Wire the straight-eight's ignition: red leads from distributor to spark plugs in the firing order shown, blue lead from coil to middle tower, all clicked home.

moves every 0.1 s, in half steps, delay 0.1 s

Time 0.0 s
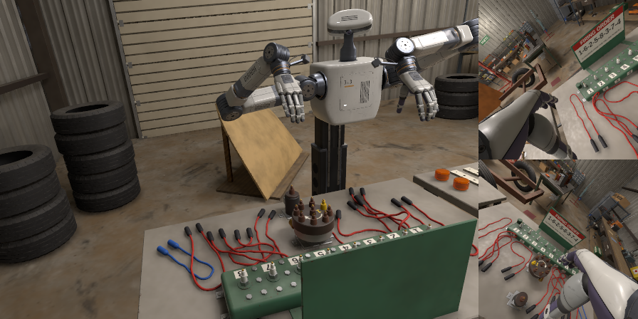C522 R538571518500600500523500403096t515488623i521606624m504606625r487607622l472604602e481574582 L636579514500600500477500597096t515512623i521394624m504394625r487393622l472396602e710525566

hold
R500494500 L500494500
R500480500e500480500 L500480500e500482500
R500462500e500462500 L500462500e500464500
R500452500e500452500 L500452500e500450500
R500454500e500454500 L499454502e500452500
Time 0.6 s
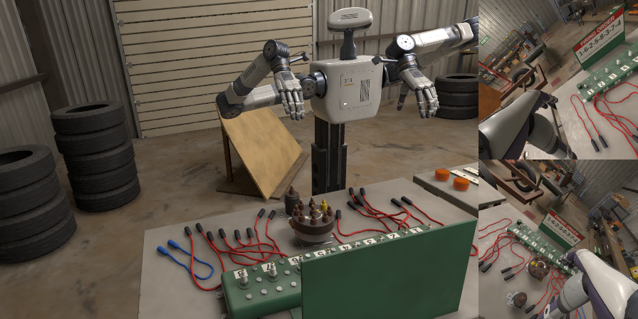C522 R538568518500600500523500403096t515488623i521606624m504606625r487607622l472604602e481570582 L636575514500600500477500597096t515512623i521394624m504394625r487393622l472396602e710522566

R500464500e500464500 L500464500e500460500
R500480500 L500480500e501478498
hold
hold
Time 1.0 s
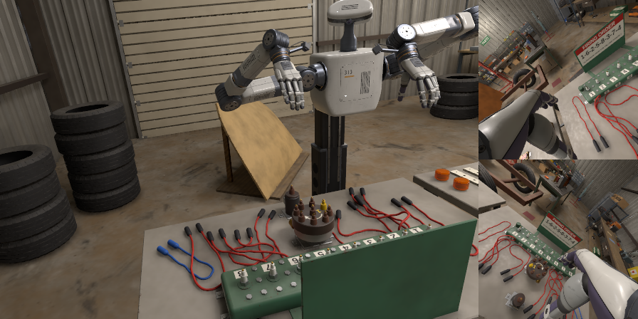C522 R538561518500600500523500403096t515488623i521606624m504606625r487607622l472604602e481563582 L636568514500600500477500597096t515512623i521394624m504394625r487393622l472396602e710514566

hold
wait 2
Lr500502500
Li501500500m501500500r500520501l501508504
Li502500500r501552487l503537506
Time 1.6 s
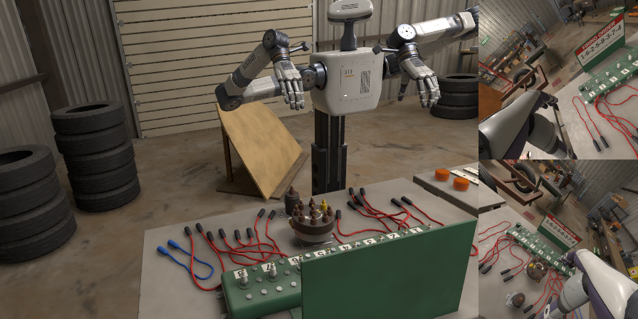C522 R538561518500600500523500403096t515488623i521606624m504606625r487607622l472604602e481563582 L636568514500600500477500597096t515512623i521394624m504394625r487394622l472396602e710514566

Lm502500500r502562458l507561486
Li502500500r502542447l506554460
Lr502515460l505527455
Lr501502486l501504473
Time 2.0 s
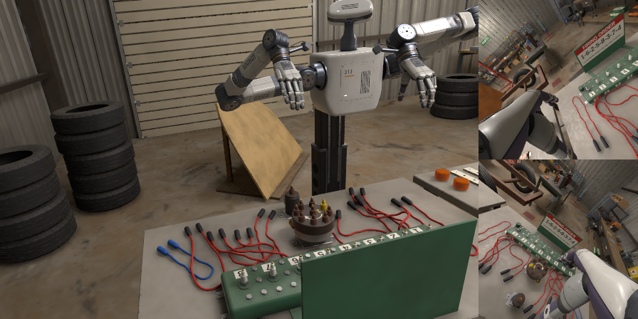C522 R538561518500600500523500403096t515488623i521606624m504606625r487607622l472604602e481563582 L636568514500600500477500597096t515512623i523395624m506394625r489459584l478457590e710514566

Lr500500498l500500491
Lr500500498
Rr500499500 Lr500500498l500500498
Ri501500500m501500500r500480501l501492504 Lr500500498
Ri502500500m502500500r501448487l503463506 Lr500500498l500500498
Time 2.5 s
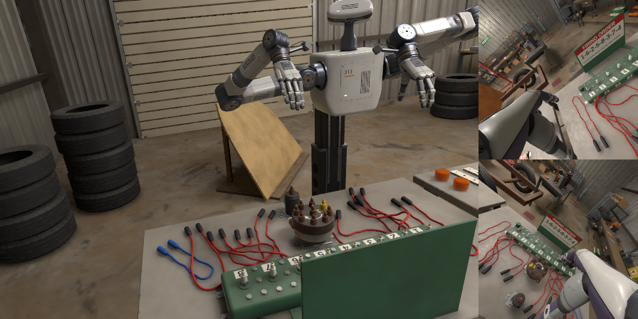C522 R538561518500600500523500403096t515488623i521606624m504606625r487606622l472604602e481563582 L636568514500600500477500597096t515512623i524395624m506394625r490460568l479461562e710514566

Rr502437457l507439486 Ll500500498
Rr502458447l506446460
Ri501500500r502486460l505473455
Rr501499487l501496473
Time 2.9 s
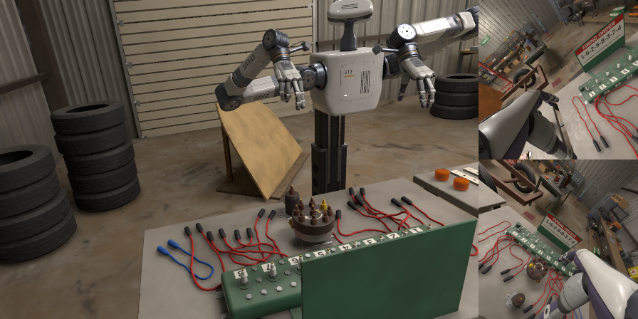C522 R538561518500600500523500403096t515488623i523606624m506606625r489541584l478543590e481563582 L636568514500600500477500597096t515512623i524395624m506394625r490460566l478461560e710514566

Rr500500498l500500491
Rr500500498
Rl500500498 B500496500
B500489499
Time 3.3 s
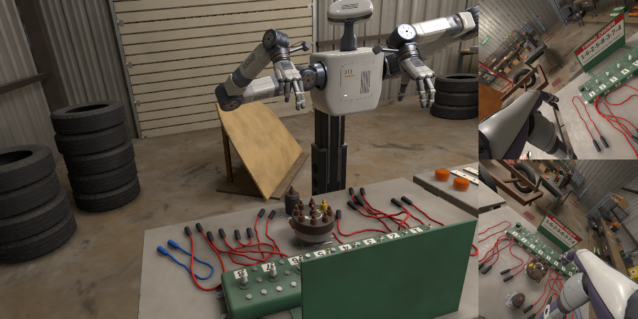C522 R538561518500600500523500403096t515488623i524605624m506606625r490540568l479538563e481563582 L636568514500600500477500597096t515512623i524395624m506394625r490460566l478461560e709514566

Rr500500498l500500498 B500479498
Rr500500499l500500498 B500471497
B500463496
B500456496
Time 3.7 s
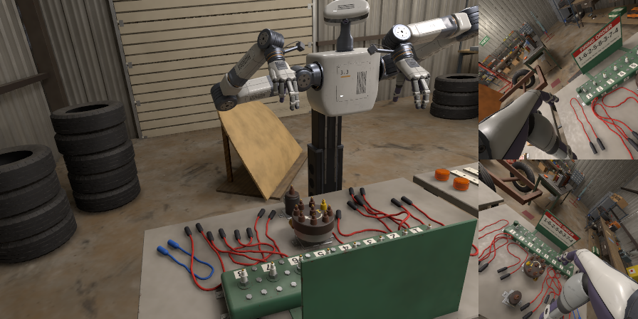C522 R532560517500600500523500403096t515488623i524605624m506606625r490540566l479539561e473563581 L630568513500600500477500597096t515512623i524395624m506394625r490460566l478461560e702514564

B500448495
B501442495
B501437494
B501434494
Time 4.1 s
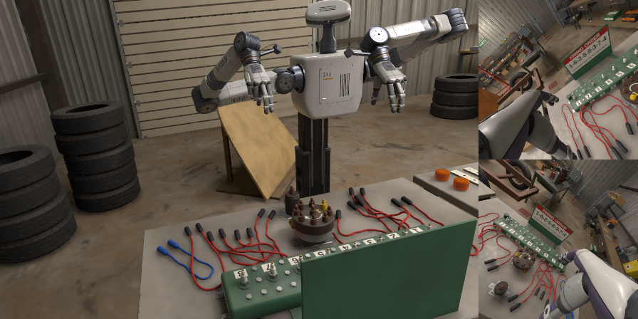C522 R510560513500600500521500402096t515488623i524605624m506606625r490540566l478539560e453563578 L608568508500600500478500598096t515512623i524395624m506394625r490460566l478461560e681514558

R496502499 B501431493
B502428493
B502425493
B503425493
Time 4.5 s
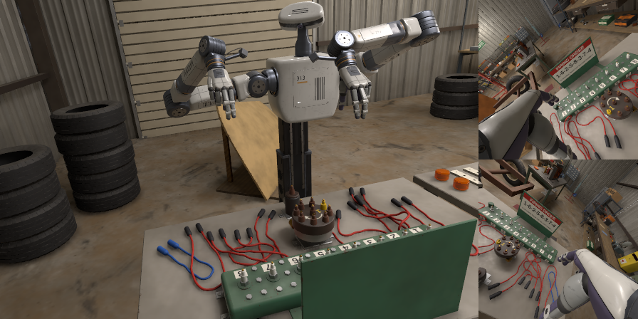C522 R479561508500600500520500402096t515488623i524605624m506606625r490540566l478539560e424563574 L577568501500600500480500598096t515512623i524395624m506394625r490460566l478461560e652514550

B503426493
B503429493
B503432494
B504435494
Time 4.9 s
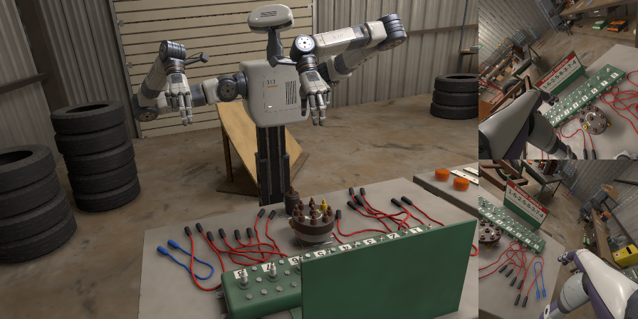C522 R446561502500600500518500402096t515488623i524605624m506606625r490540566l478539560e393563570 L544568493500600500482500598096t515512623i524395624m506394625r490460566l478461560e621514541

B504438494
B504444495
B503450496
B503458496
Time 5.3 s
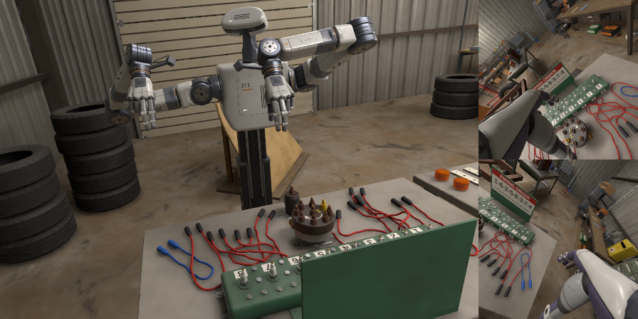C522 R419561498500600500516500401096t515488623i524605624m506606625r490540566l478539560e367563566 L517568487500600500484500599096t515512623i524395624m506394625r490460566l478461560e594514533

B503466496
B502473497
B501481498
B501490499
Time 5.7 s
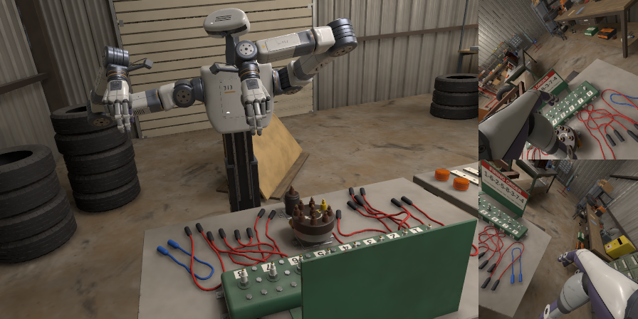C522 R402561495500600500515500401096t515488623i524605624m506606625r490540566l478539560e350563564 L500568483500600500485500599096t515512623i524395624m506394625r490460566l478461560e577514528

hold
hold
hold
hold
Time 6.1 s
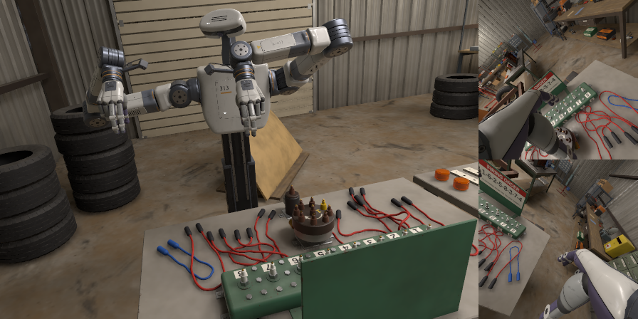C522 R401561495500600500515500401096t515488623i524605624m506606625r490540566l478539560e349563564 L498568482500600500485500599096t515512623i524395624m506394625r490460566l478461560e576514528

hold
hold
hold
R504504501501498498500
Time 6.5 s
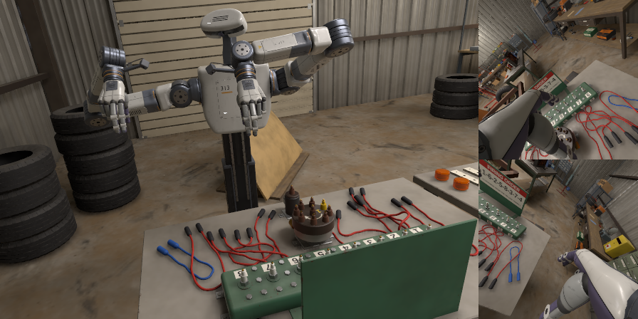C522 R401561495500600500515500401096t515488623i524605624m506606625r490540566l478539560e349563564 L498568482500600500485500599096t515512623i524395624m506394625r490460566l478461560e576514528

R511508502505498494500
R517518502509496489500
R521524503513494485500
R527532505519490479500
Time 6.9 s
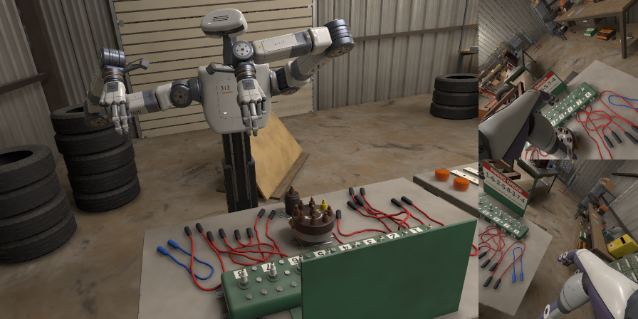C522 R403562495503600503516502401096t515488623i524605624m506606625r490540566l478539560e349563564 L499568483500600500485500599096t515512623i524395624m506394625r490460566l478461560e576514528

R535536509521490473500
R543538511523490467500
R551536515529492461500
R556532518534492455500e500516506
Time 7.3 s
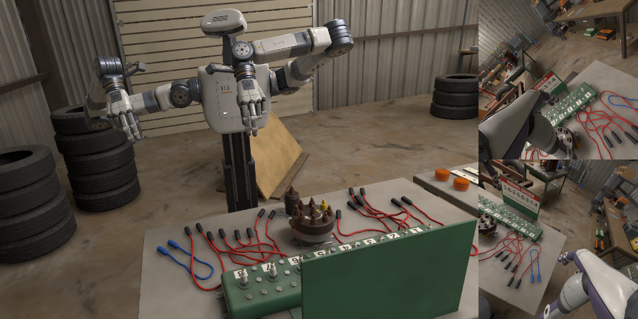C522 R410569497519597516524511403096t515488623i524605624m506606625r490540566l478539560e350566564 L498568482500600500485500599096t515512623i524395624m506394625r490460566l478461560e576514528

R562528520536494450500e501516508
R566520518539498444500e501520511
R570504517544504438500e503522505
R573490514551510433500e503524505
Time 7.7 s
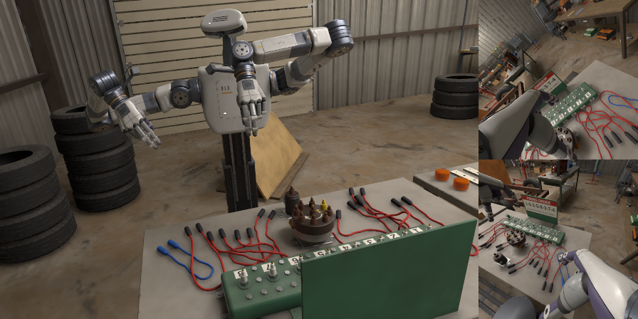C522 R423573501547580538533523409096t515488623i524605624m506606625r490540566l478539560e350569565 L498568482500600500485500599096t515512623i524395624m506394625r490460566l478461560e576514528

R573474508558516428500e503522505
R569458497565522426500e504520501
R561446482575526424500
R552438466585530425500
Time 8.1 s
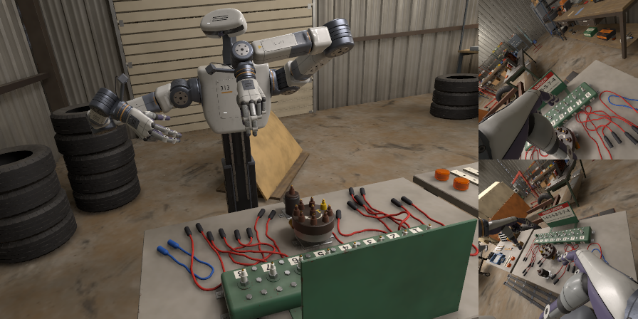C522 R440566503582524552540540418096t515488623i524605624m506606625r490540566l478539560e351574565 L498568482500600500485500599096t515512623i524395624m506394625r490460566l478461560e576514528

R539436447596532425500
R525444429609532425500e505512491
R508462409618532423500e505512491
R495490394626532427500e504510493
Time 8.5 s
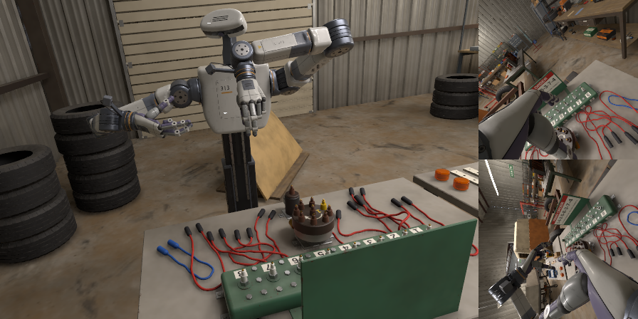C522 R446553493586461532550560438096t515488623i524605624m506606625r490540566l478539560e352576564 L498568482500600500485500599096t515512623i524395624m506394625r490460566l478461560e576514528

R481524382633532428500e505512491
R472560377639532430500e506508487
R466598382640532434500e505508488
R461628391638536437500e506510487
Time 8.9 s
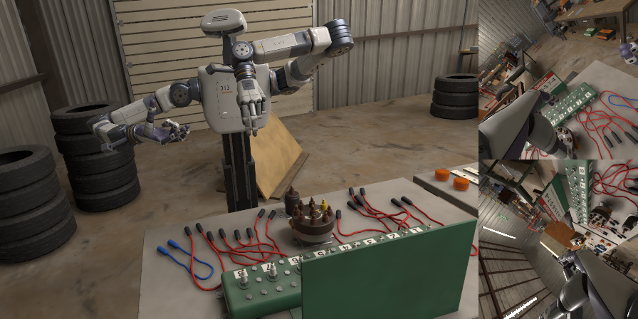C522 R442554469555425463575564481096t515488623i524605624m506606625r490540566l478539560e353578562 L498568482500600500485500599096t515512623i524395624m506394625r490460566l478461560e576514528

R456652405634540445500e508512485
R451662422626544454500e510510482
R450656442613546466500e510510477
R451642462601544479500e511510475
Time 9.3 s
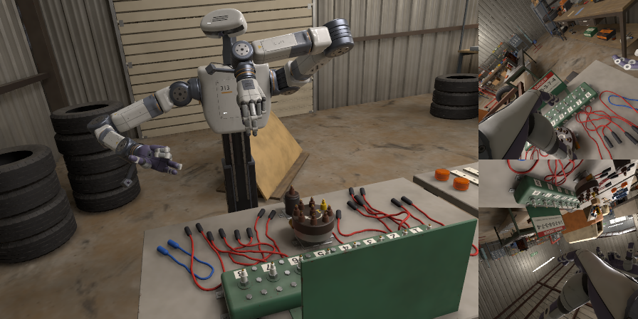C522 R432583448514472405594534504096t515488623i524605624m506606625r490540566l478539560e354580559 L498568482500600500485500599096t515512623i524395624m506394625r490460566l478461560e576514528

R453622477589540490500e511512475
R458600493579532498500e512508471
R466580505572524503500e514508469
R474562517568516504500
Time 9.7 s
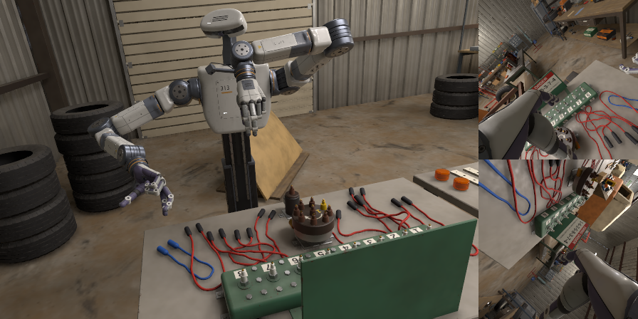C522 R422610443488531406597523495096t515488623i524605624m506606625r490540566l478539560e356582554 L498568482500600500485500599096t515512623i524395624m506394625r490460566l478461560e576514528

R485548526564508506500
R491534535561500506500
R499524544560494505500
R505514552557490502500
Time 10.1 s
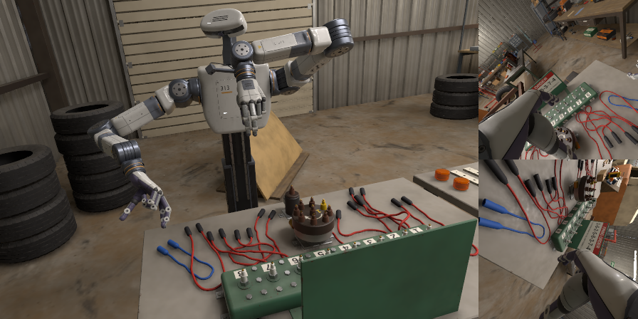C522 R418621448481567428596527499096t515488623i524605624m506606625r490540566l478539560e359582548 L498568482500600500485500599096t515512623i524395624m506394625r490460566l478461560e576514528

R508508558557488499500
R511502560555486498500
R513498564556486496500e514492469
R513494564554486497500e512490471
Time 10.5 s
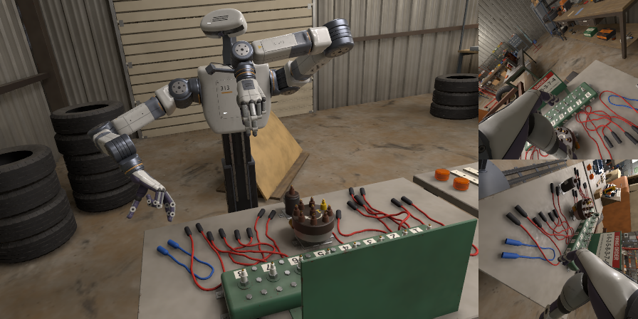C522 R420624460486588456596524517096t515488623i524605624m506606625r490540566l478539560e361583542 L498568483500600500485500599096t515512623i524395624m506394625r490460566l478461560e576514528

R510492565552486495500e513490474
R510492562551488494500e513494477
R505490558548490494500e511492478
R503488551544492496500e509496484
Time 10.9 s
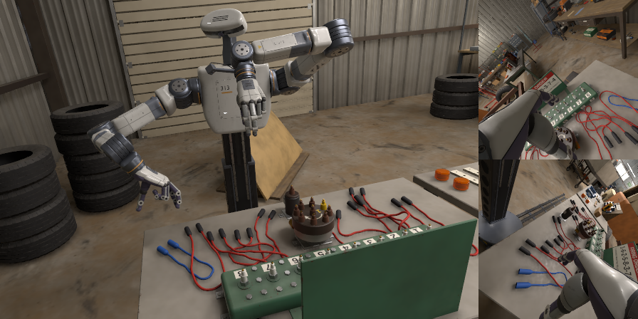C522 R422623473493599487594511532096t515488623i524605624m506606625r490540566l478539560e363581537 L499568482500600500485500599096t515512623i524395624m506394625r490460566l478461560e576514528

R503488542538492496500e509496484
R502488534532494497500e508494485
R500490524525496498500
R500492518518496500500
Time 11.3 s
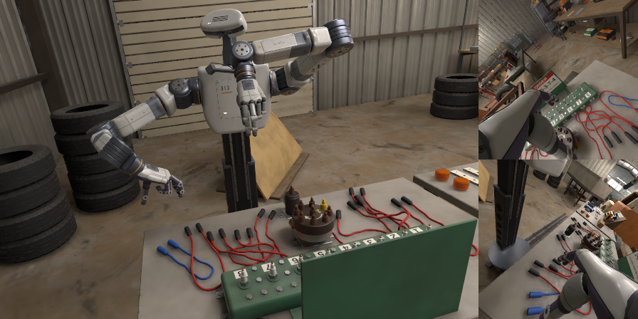C522 R423620484496599514592498538096t515488623i524605624m506606625r490540566l478539560e365579534 L498568482500600500485500599096t515512623i524395624m506394625r490460566l478461560e576514528

R499494513511498499500
hold
hold
hold
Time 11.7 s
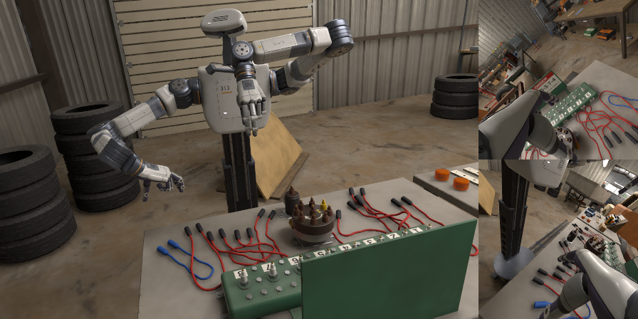C522 R423619486497598521592495539096t515488623i524605624m506606625r490540566l478539560e366580533 L499568482500600500485500599096t515512623i524395624m506394625r490460566l478461560e576514528

R502506501t500506501i500491501m500493500 L497512503500506500500t500494501i500509501m500507500
R504510501t500512501i500485501m500488500 L491526508500512503500t500488501i500515501m500512500
R509516502t500513501i500486500m500488500 L482550514502522504500t500487501i500514500m500512500
R511520502t500513500i500489500m500488500 L474568517502532507500t500487500i500511500m500512500
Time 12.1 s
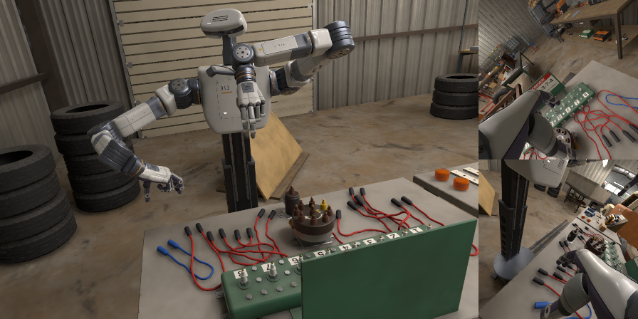C522 R424620486497598521592495539084t515496624i524593626m506597625r490540566l478539560e366580533 L497571483499600500490500600084t515504624i524407626m506403625r490460566l478461560e577515527

R517530505t500512500i500488500m500488500 L470582522502538507500t500488500i500512500m500512500
R523536504t500513500i500487500m500488500 L466588523502540507500t500487500i500513500m500512500e515552483
R526544507t500513500i500488500m500488500 L466588523502540507500t500487500i500512500m500512500e512552484
R526548507t500511500i500490500m500488500 L466588523502542507500t500489500m500512500e509556484
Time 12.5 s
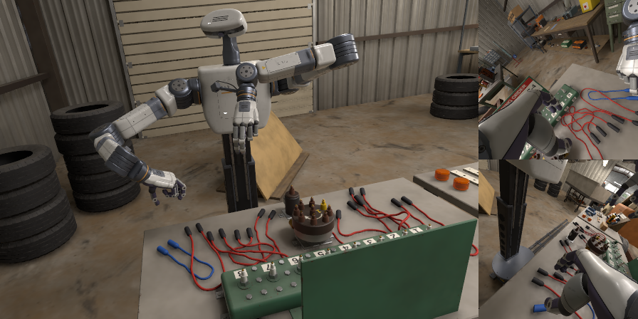C522 R427626487497598521592495539054t515512624i524578625m506583625r490540566l478539560e367582533 L491586488495600502515498599054t515488624i524422625m506417625r490460566l478461560e579525524

R527550508t500510500i500495500m500489500 L466588523501542508500t500490500i500505500m500511500e509566484
R529550507t500502500i500497500m501495500 L468588525501540508500t500498500i500504500m500505500e505564486
R527548505t500503500m501497500 L469588523502540507500t500497500m500503500
R526548507t500502499i500497499m500498499 L466588523502540507500t500498499m500502499
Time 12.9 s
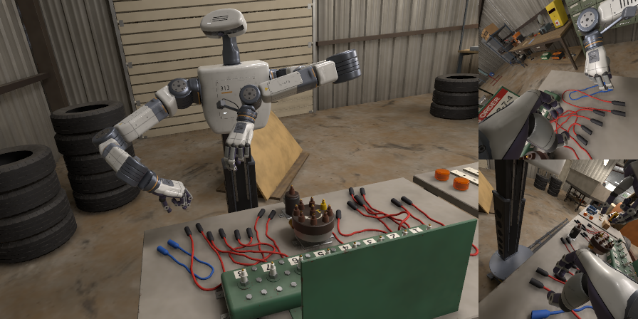C522 R432636488496598521592495539036t515521624i524571625m506572625r490540566l478539560e369586532 L485603493492600505541499591035t515479624i524429625m506429625r490460566l478461560e581536521

R523548507t501513497i499492498m500493498r500500498l501501498 L466588523502542507500t501486497i499507499m500508498r500499498l501499498
R519546506t500504499i500498499m500497499r500500499l501500500 L466588523502540510500t500496499i500503499m500502499r500499500l501500500e495564490
R513542503t501511498i500495500m500494499r500500498l500501498 L466588523502540510500t500502501i500499500m500498501r500500501e489558491
R509538502t499494502i501505502m500504502r500500501l500500501e508510497 L466588523501540508500l500500501e481552488
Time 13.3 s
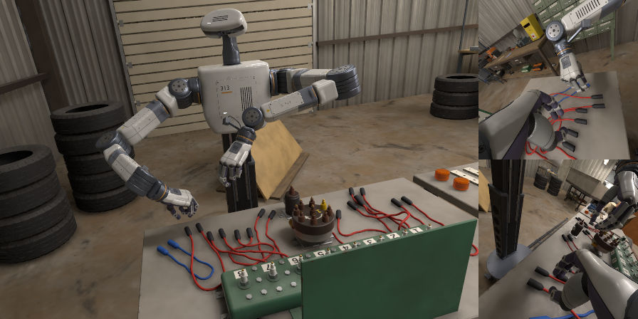C522 R437645489496598521592495539023t516529623i523566624m506567624r490540565l479539559e372590532 L478620497489599509564500577023t516471623i523434625m506433624r490460565l479461559e580548519

R504534501i500504501m500504501 L466588523502542507500
R503532500 L466586523502540507500
R502532501 L466586523502540507500
R502528501 L467582522502538507500e457536486
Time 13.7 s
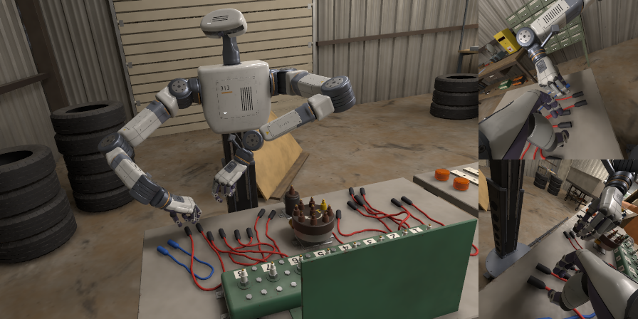C522 R438651489497598521592495539032t515524625i523570625m506570625r490540566l479539560e373593532 L472637502488598514582502557032t515477624i524430625m506430625r490460566l479461560e575557516

R500520500 L475564516500530506500e470536492
R500514500 L484542510499520504500e486534498
R500506500 L493520505e496526502
Le499514502
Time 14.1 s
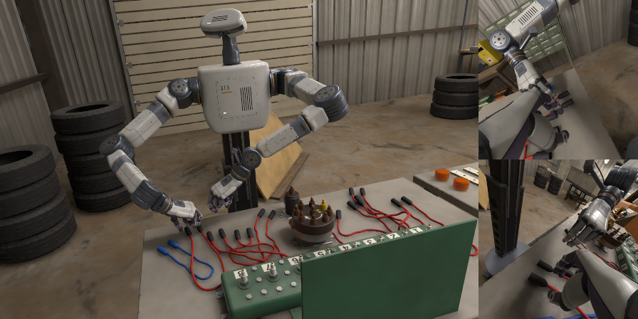C522 R438655489497598521592495539032t515523625i523570625m507570625r490540566l479539560e374594532 L467648505487598517591505541032t515477624i524430625m506430625r490460566l479461560e569564515

hold
L500500500
hold
hold
R498508506500496500500
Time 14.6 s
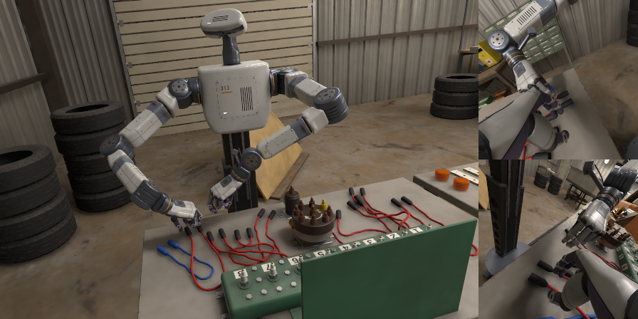C522 R438655489497598521592495539032t515523625i523570625m507570625r490540566l479539560e374594532 L467649505487598516591505541032t515477624i524430625m506430625r490460566l479461560e569566515

R494518513500492500500
R493532520500488500500
R491540522500486500500
R494540516
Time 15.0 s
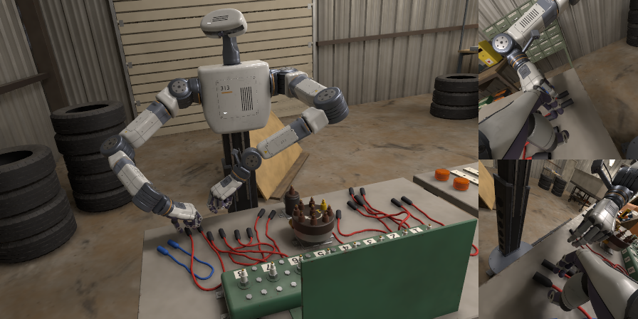C522 R437659492496598521590495544032t515523625i523570625m506570625r490540566l479539560e374595532 L467648505487598516591505541032t515477624i524430625m506430625r490460566l479461560e569566515

R496534507500494500500
R499528502
R500524503
hold
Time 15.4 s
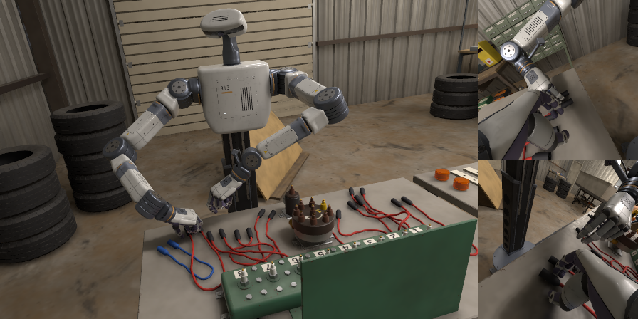C522 R436665493495598520588495548032t515523624i523570625m506570625r490540566l479539560e376598533 L467648505487598516591505541032t515477624i524430625m506430625r490460566l479461560e569566515

hold
R499508502
hold
hold
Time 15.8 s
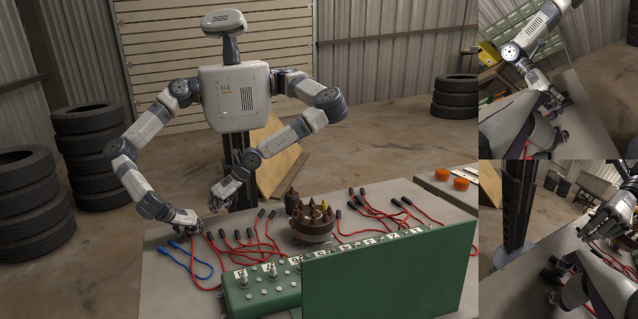C522 R436666493495598520588495548032t515523624i523570625m506570625r490540566l479539560e376598533 L467648506487598516591505541032t515477624i524430625m506430625r490460566l479461560e569566515

R499506502t500506500i500496500m500496500
R499504502
Rt500506500i500496500m500496500
Rt500506500m500496500
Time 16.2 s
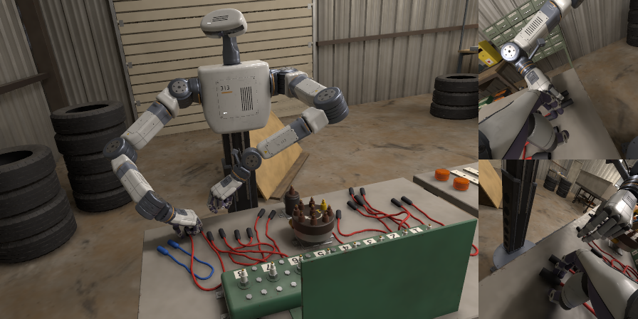C522 R436666493494598520588495548025t515527625i523567625m506566625r490540566l479539560e376598533 L467648505487598516591505541032t515477624i524430625m506430625r490460566l479461560e569566515

Rt500505500i500501500m500496500
R502506501t499505499m500496500
Rt499506499m500496500
Rm500496500
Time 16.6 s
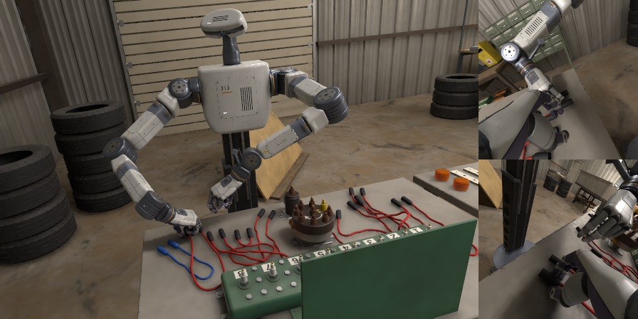C522 R436666493495598520588495548019t516531624i523567625m506562625r490540566l479539560e376598533 L467648506487598516591505541032t515477624i524430625m506430625r490460566l479461560e569566515

Rm500496500
Ri500498500m500499500
Rt501508497i500495499m499497498r500500498l500500498
Rt501515495i499492498m499494497r500500497
